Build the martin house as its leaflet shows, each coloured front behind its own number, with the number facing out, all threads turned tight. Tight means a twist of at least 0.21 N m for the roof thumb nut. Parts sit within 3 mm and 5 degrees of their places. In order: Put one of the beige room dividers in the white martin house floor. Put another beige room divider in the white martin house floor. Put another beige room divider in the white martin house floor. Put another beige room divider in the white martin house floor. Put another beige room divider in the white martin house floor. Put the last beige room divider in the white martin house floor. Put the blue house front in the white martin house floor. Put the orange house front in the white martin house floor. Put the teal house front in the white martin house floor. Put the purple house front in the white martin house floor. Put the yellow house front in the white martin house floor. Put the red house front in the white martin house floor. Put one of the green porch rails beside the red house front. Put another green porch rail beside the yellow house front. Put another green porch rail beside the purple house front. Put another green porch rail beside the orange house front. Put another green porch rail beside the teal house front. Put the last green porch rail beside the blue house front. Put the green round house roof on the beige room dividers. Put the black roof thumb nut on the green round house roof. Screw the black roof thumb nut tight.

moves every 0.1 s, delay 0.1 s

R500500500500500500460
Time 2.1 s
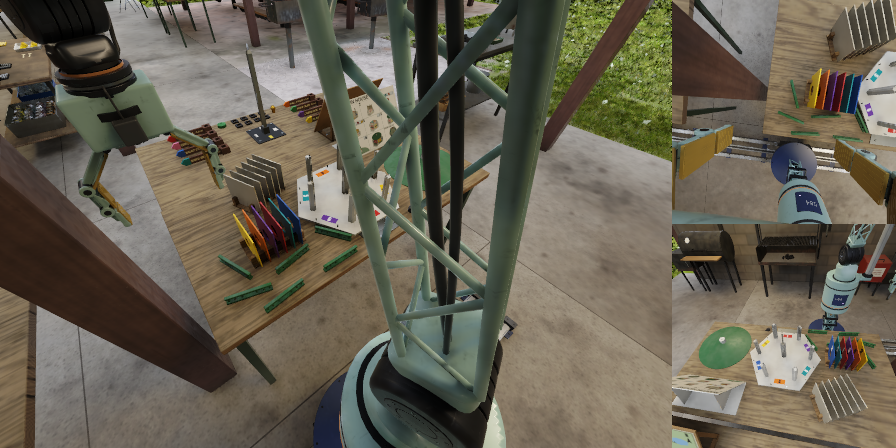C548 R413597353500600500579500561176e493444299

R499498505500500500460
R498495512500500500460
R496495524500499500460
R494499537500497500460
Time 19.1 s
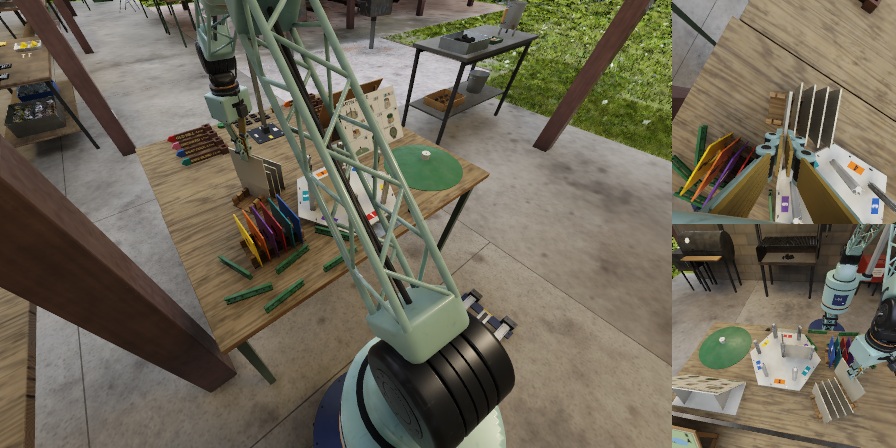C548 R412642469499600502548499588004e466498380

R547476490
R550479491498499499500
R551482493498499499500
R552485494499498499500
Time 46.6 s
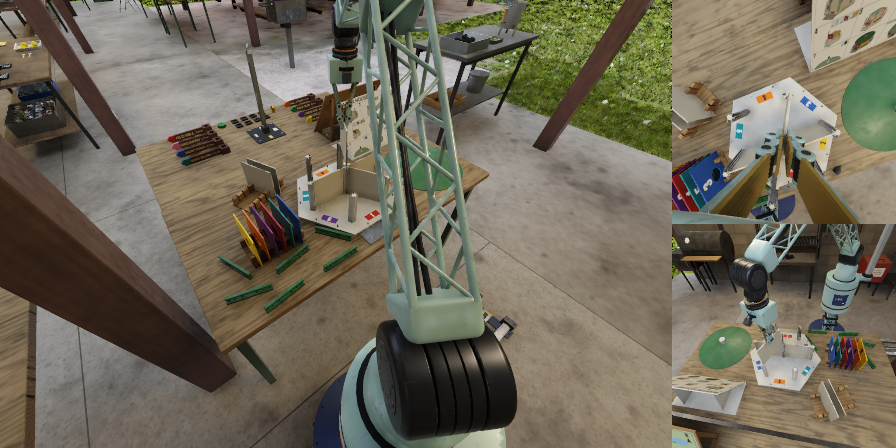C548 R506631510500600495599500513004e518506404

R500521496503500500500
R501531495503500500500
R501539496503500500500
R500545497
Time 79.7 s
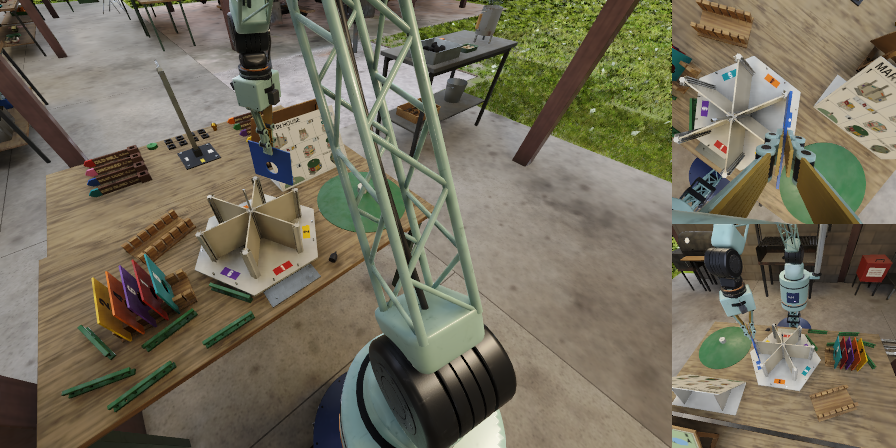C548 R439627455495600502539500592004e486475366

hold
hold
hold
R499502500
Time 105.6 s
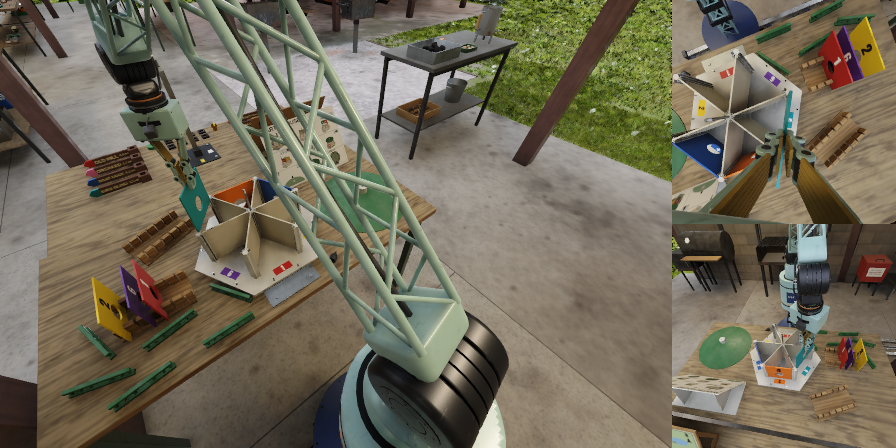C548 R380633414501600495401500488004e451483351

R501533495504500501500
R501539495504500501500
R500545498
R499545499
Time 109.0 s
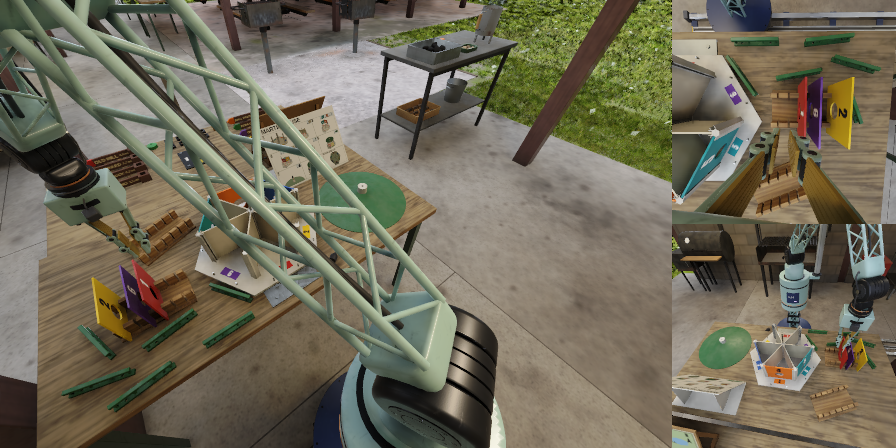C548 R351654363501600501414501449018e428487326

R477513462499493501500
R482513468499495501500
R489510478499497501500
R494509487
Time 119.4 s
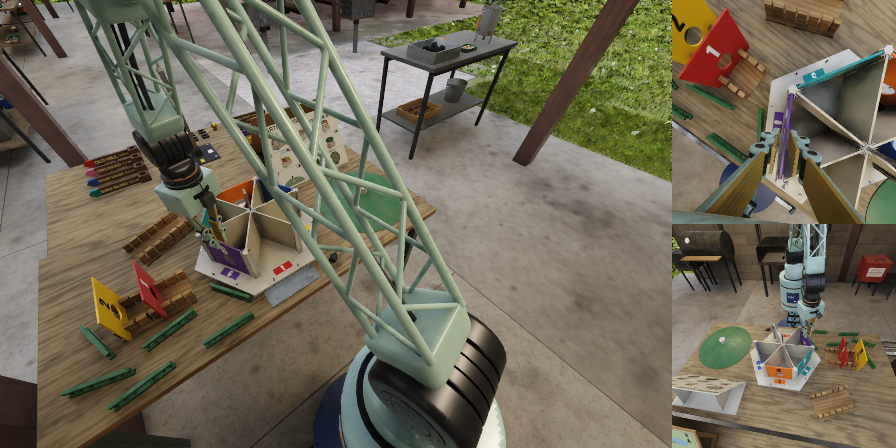C548 R402656378499600500540500592018e453473337

R462480482500506499500
R454490477500508500500
R454495475499509500500
R454500474499509500500
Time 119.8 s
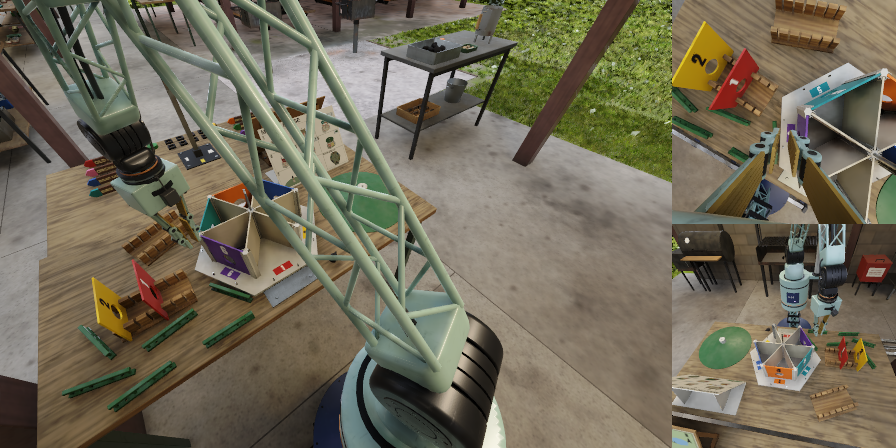C548 R384650369501600501550499586018e446474328

R454503473499510501500
R455504472500511502500
R456505472500511502500
R455507471499510502500
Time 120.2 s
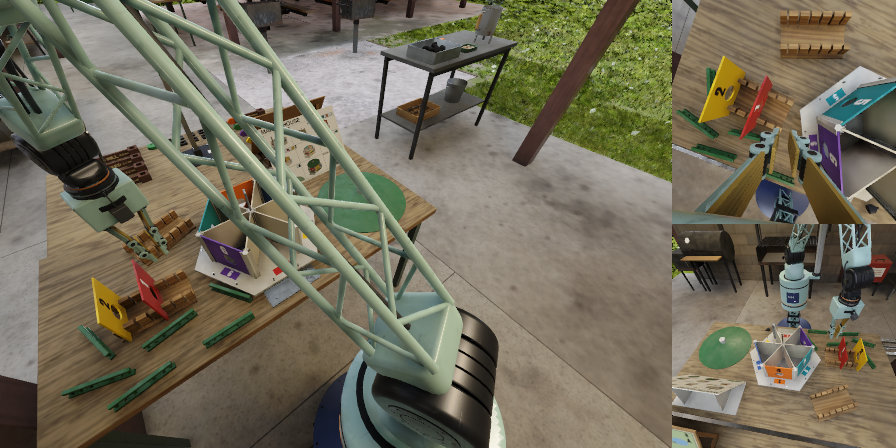C548 R367651358501600501562498578018e437478323

R455508472499510502500
R455509472499510502500
R456510472499509502500
R457512473500508502500
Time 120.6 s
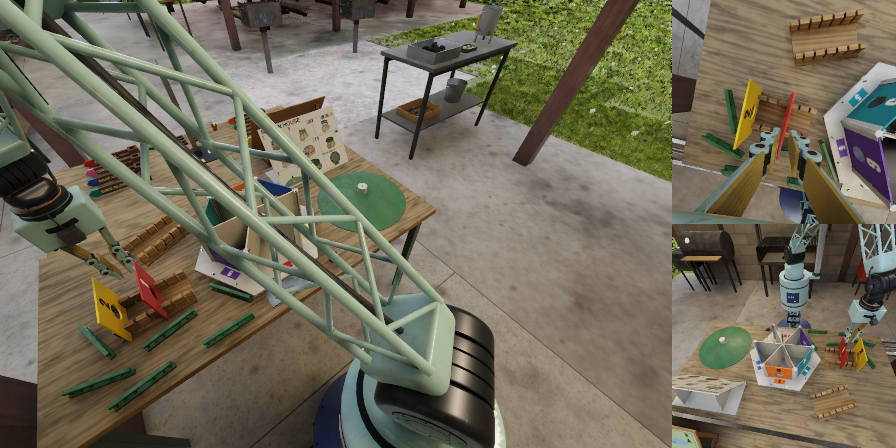C548 R347654346501600500573499568018e426485316

R459513475500507502500
R466514479499505502500
R475513484499503502500
R484511490
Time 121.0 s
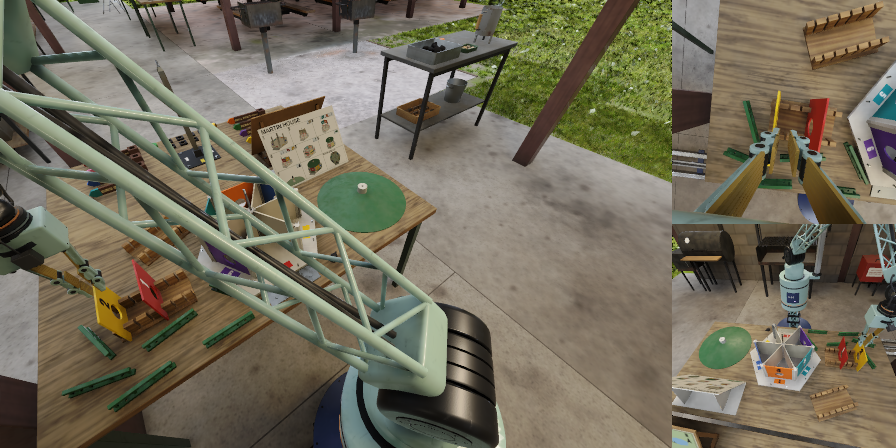C548 R331659336502600500580498560018e414495310

R491508494
hold
R500501500
hold
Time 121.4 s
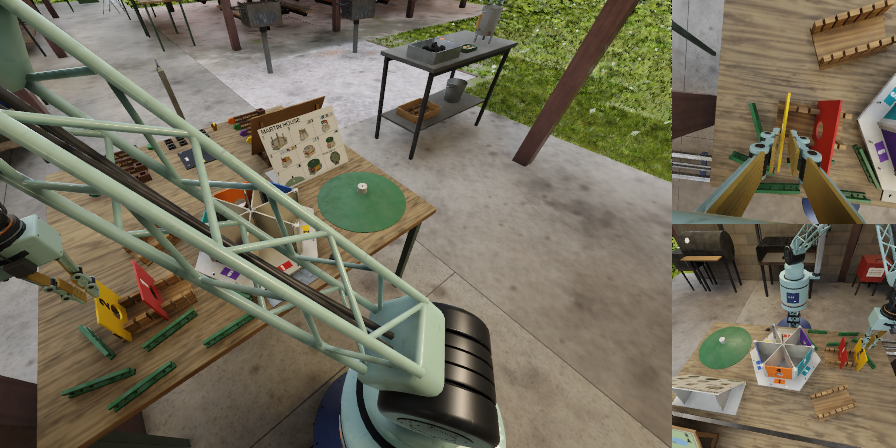C548 R328662333501600500580499560018e411498308

hold
hold
R499502500
R499508500
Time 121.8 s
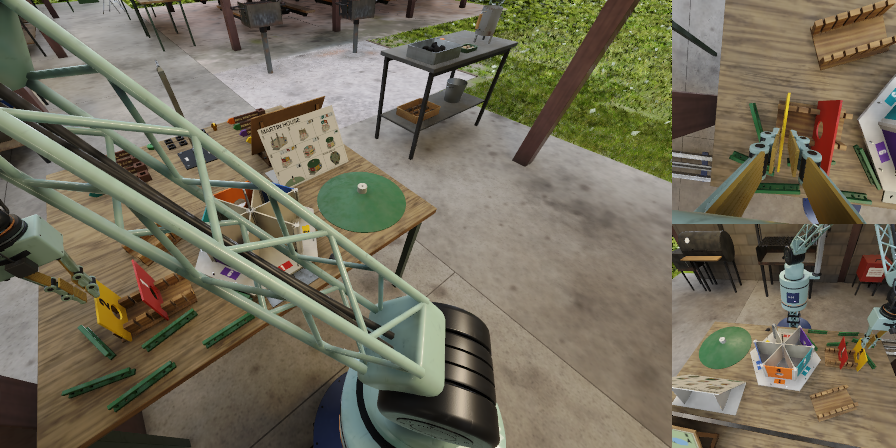C548 R328662333500600500580500560018e411498309

R499515500
R500521500
R500523500
R500518500
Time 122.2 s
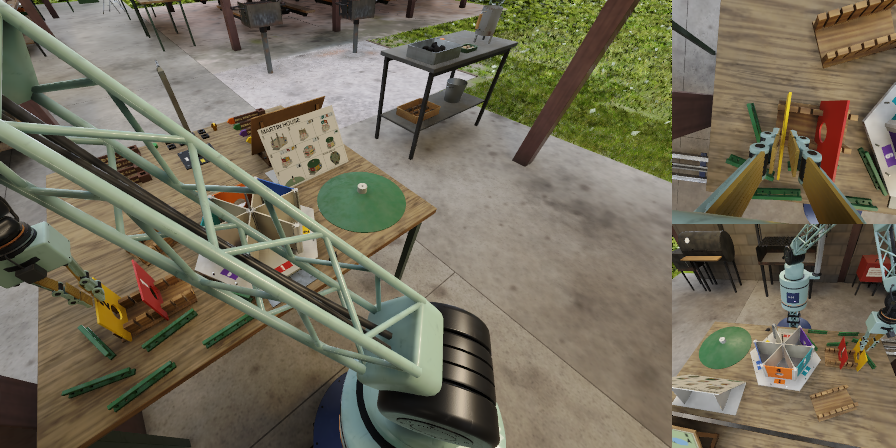C548 R327670333500600500580500560018e409502309

R500511500
R500504500
hold
hold
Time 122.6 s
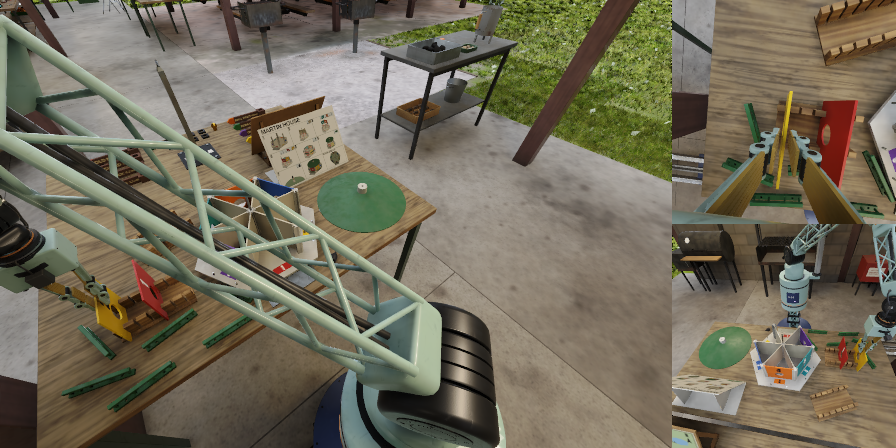C548 R327674333500600500580500560018e406505310

R500500500500500500482
hold
hold
hold
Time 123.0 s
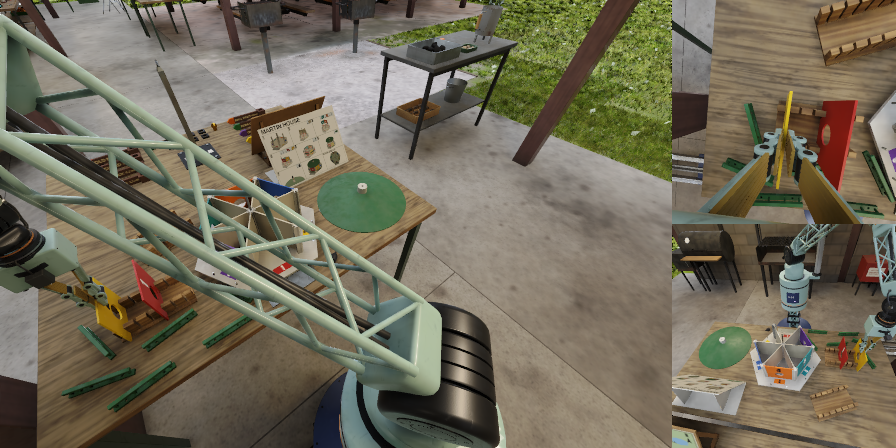C548 R327674333500600500580500560004e406505310

hold
hold
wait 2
R500490500
R500479500
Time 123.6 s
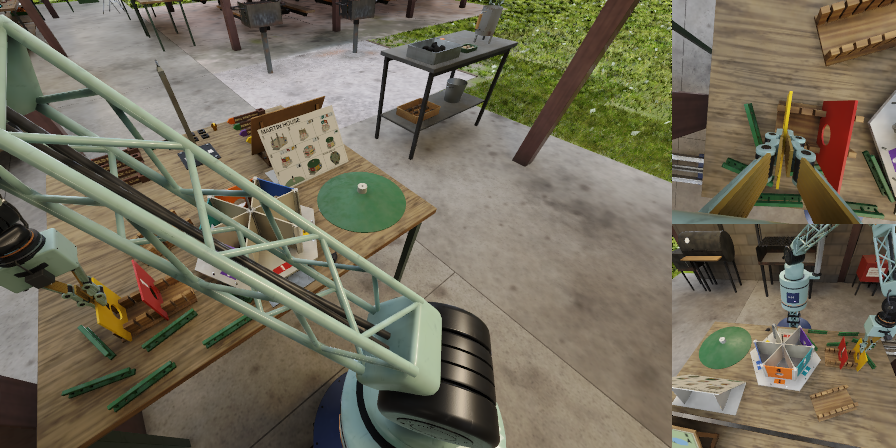C548 R327674333500600500580500560004e406505310

R501464500
R502456501
R509450504
R516451508500501499500
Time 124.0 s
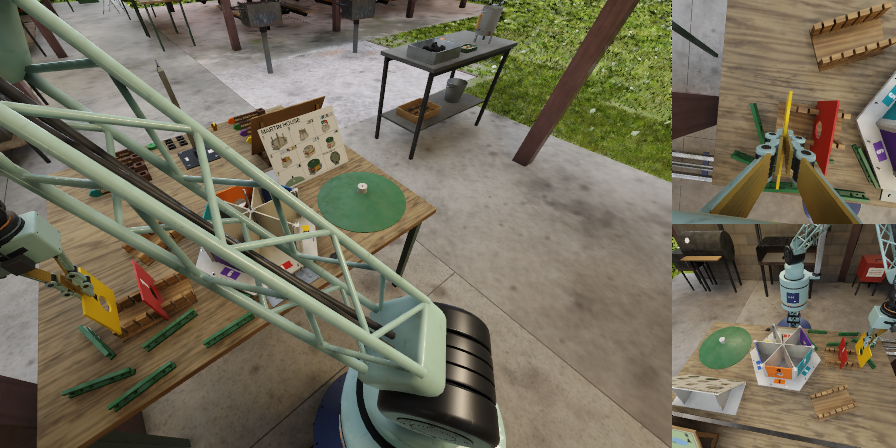C548 R328657334499600500580500560004e413496309

R525455513500502499500
R531460516500503499500
R537466519500504499500
R541471520500504499500
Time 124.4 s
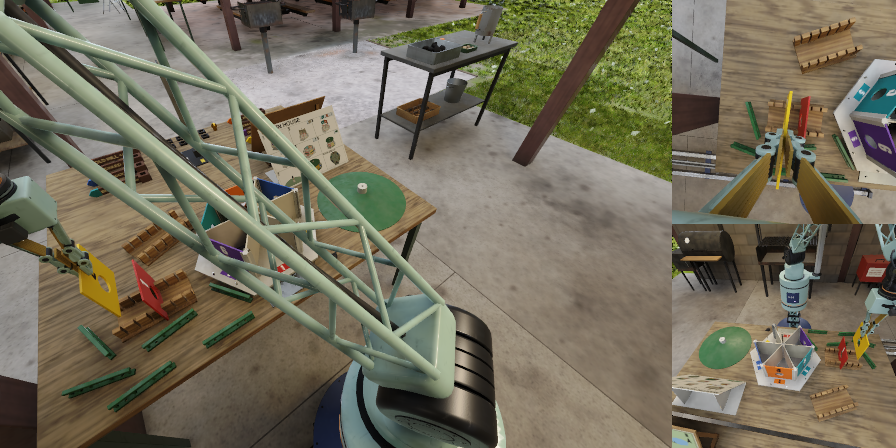C548 R340638340498600501582501557004e427482308

R544477522500504498500
R546480523500505498500
R547484524500506498500
R548486524501506498500
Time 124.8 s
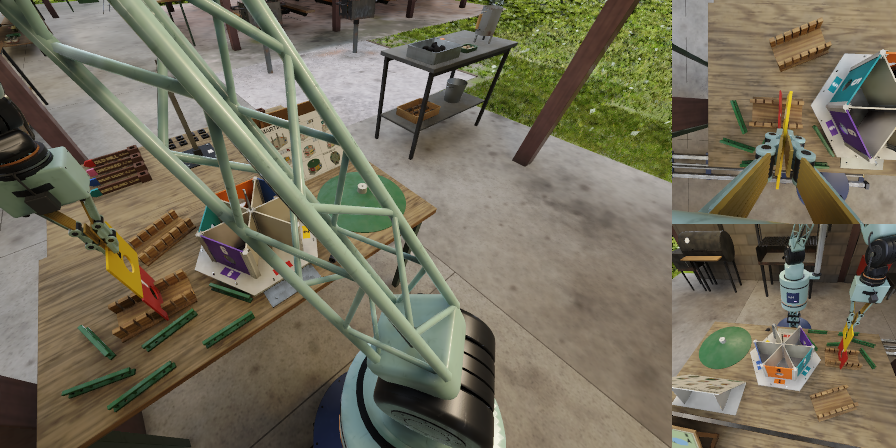C548 R359628349497600501586502552004e443470311

R548490525501505498500
R548492525501505498500
R548494525501506498500
R548495526501507498500
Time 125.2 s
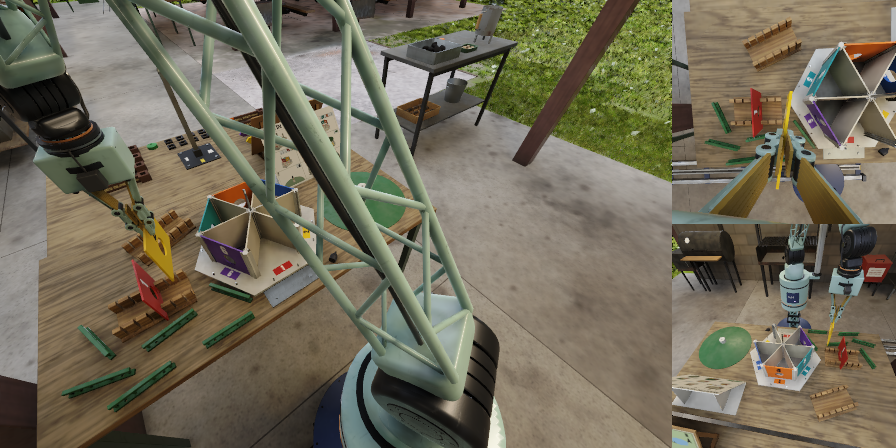C548 R380623360497600502590502544004e458462314

R548496527501507498500
R549498527501506498500
R548499527501506498500
R548500528501507498500
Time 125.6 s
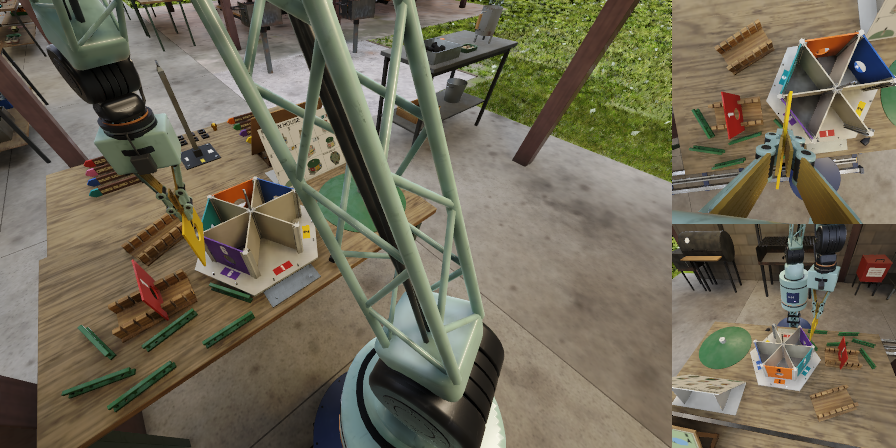C548 R401621372497600502593502536004e471457318

R547501529501507498500
R547501529501506498500
R547502530502506498500
R546503531502506498500
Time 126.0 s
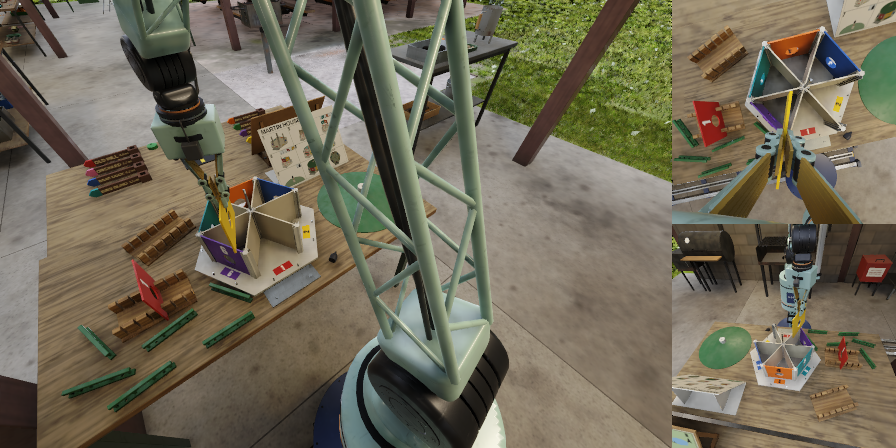C548 R421622384497600502596502527004e482454322

R545503531502506498500
R544503533502505498500
R543503534501505498500
R542504536501505498500
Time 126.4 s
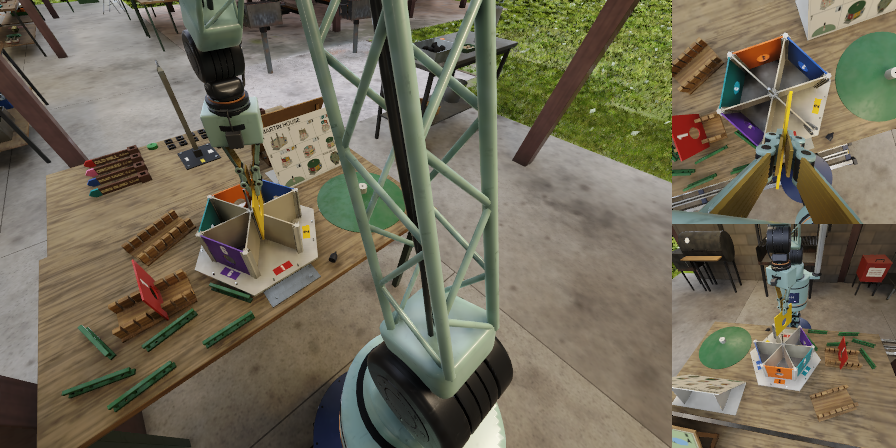C548 R441622398497600504598502519004e490453328

R540504537502504498500
R536504536502504498500
R529507532
R521509527
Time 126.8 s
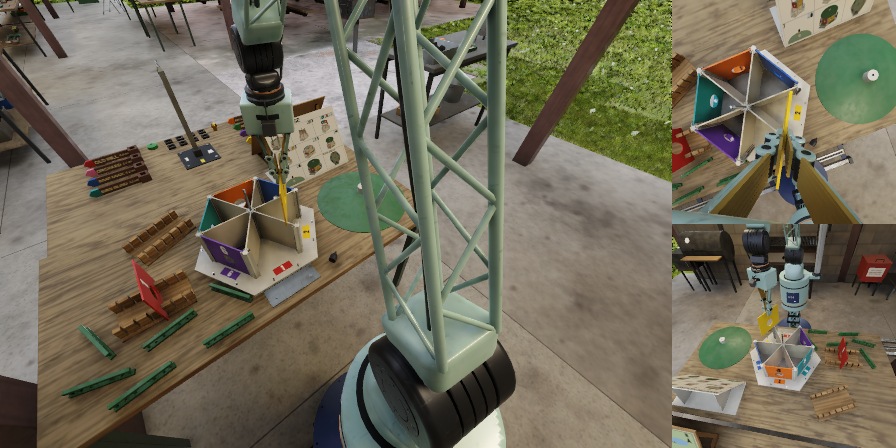C548 R458625415498600503599502513004e498455339

R512507519
R506506511
R502504505
R501502502
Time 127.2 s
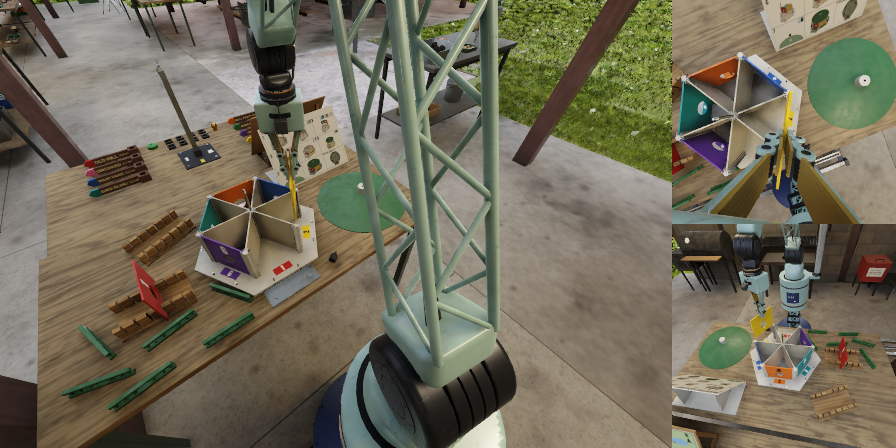C548 R462627420499600504599500513004e499457343

hold
hold
hold
R500503501
R499505501
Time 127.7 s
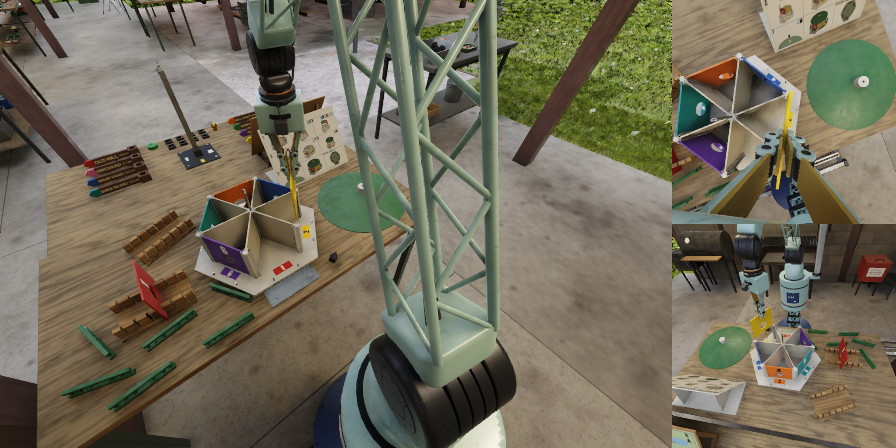C548 R462627421499600505599500513004e498457343

R499506500
R500505499
R500505499
R500505498
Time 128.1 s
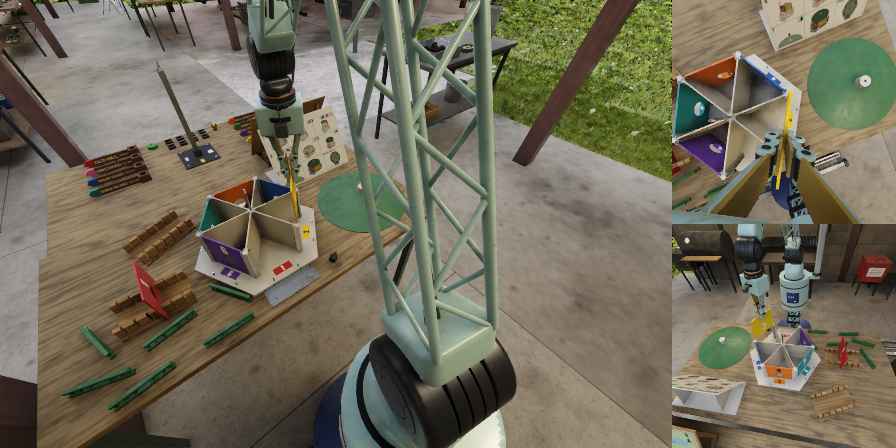C548 R462630421500600505599500513004e498458345

R501506498
R501508499
R500514502499500500500
R499522504497500500500
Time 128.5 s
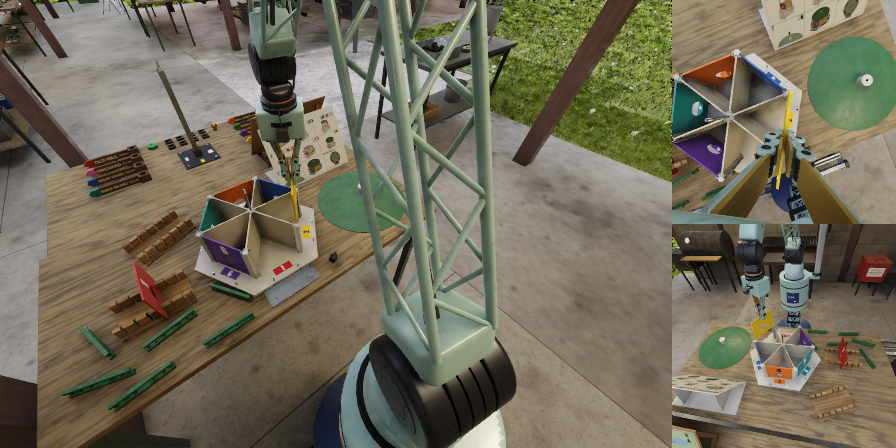C548 R462633420499600505599500513004e497459346

R499532506496500499500
R499540505496500500500
R500545503
R500545501
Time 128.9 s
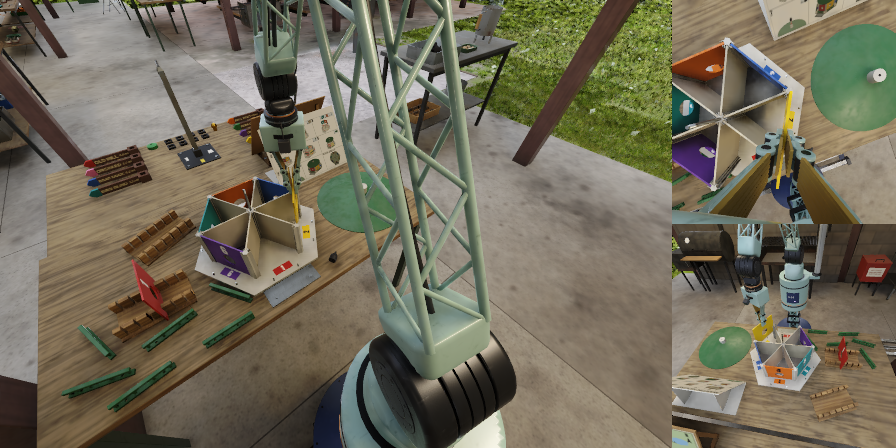C548 R462646422500600499599500513004e492468358

R500541499
R501535500
R501524500
R500514500
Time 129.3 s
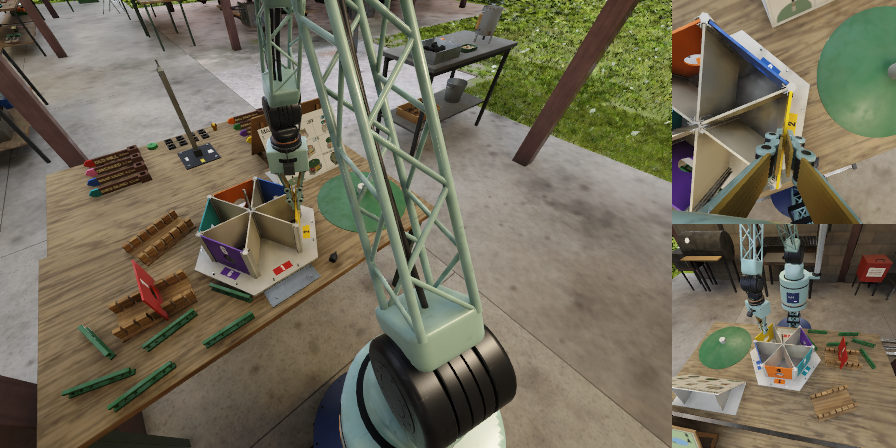C548 R462665422500600500599500513004e487477369

R500506500
hold
hold
R500500500500500500512
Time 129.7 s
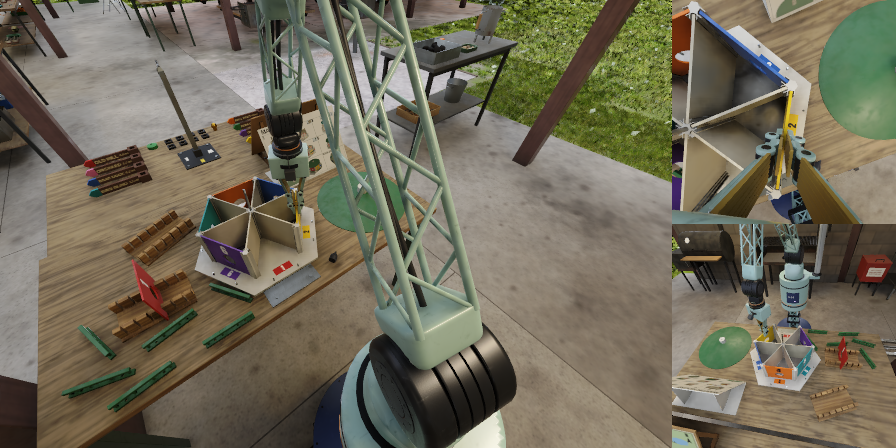C548 R462668422500600500599501513004e486480372

hold
hold
hold
hold
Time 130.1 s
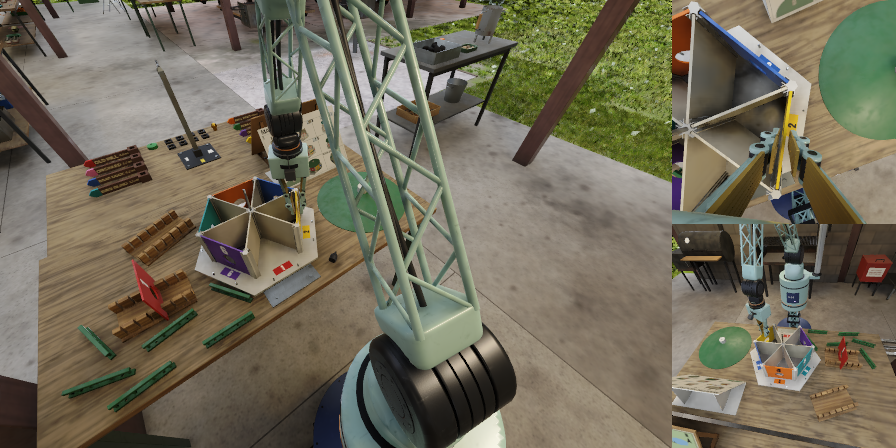C548 R462668422500600500599500513018e486480372

hold
R500496499
R500487500
R499476498
R497469495
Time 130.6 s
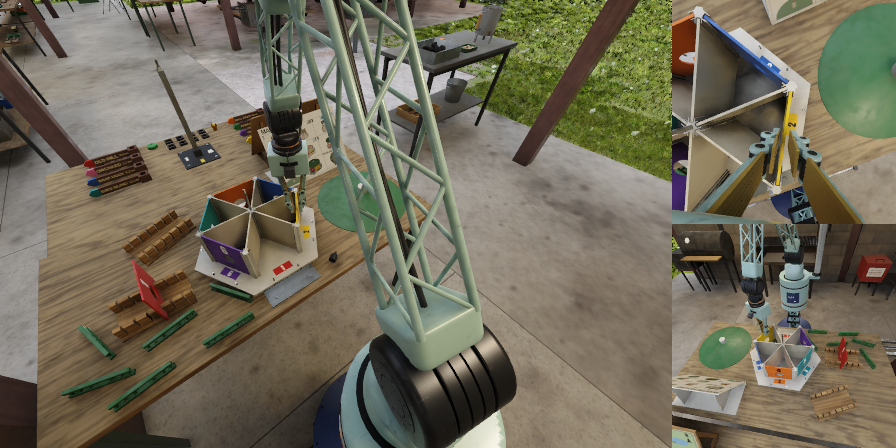C548 R462664422500600500599500513018e487478370

R489471488
R479478480500498499500
R469487473500496499500
R461494469500496500500
